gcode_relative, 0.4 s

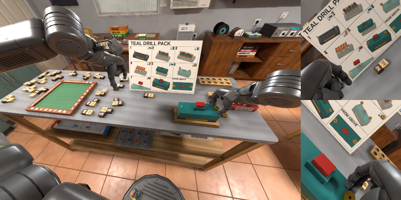R 488 -157 58, 0 -1 -100, 92 40 -1, 33, tips 15 23 124, 24 71 125, 7 71 125, -10 40 66, -22 39 59. L 420 261 171, 0 0 -100, -100 0 0, 39, tips 15 -9 124, 15 -83 125, 7 -43 74, -10 -40 66, -22 -39 60. Base. Head 18 40. Camera 132 26 419, 64 24 -73, 31 -95 -4

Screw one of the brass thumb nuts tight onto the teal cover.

T1 G91 G1 X0.2 Y-0.3 Z0.6 A0.3 B-0.2 C31.4 S33.5
T2 G91 G1 X0.0 Y0.0 Z0.0 A0.0 B0.0 C0.0 S39.2
